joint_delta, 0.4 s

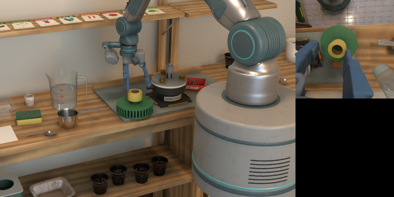R joints -32 54 93 0 33 34, 534 312 119, 0 0 -100, 3 100 0, 68. Torso joints 326. Base. Camera -1252 515 867, 90 -14 -41, -15 -99 2

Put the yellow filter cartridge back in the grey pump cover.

R493505492507500456500 B500500500
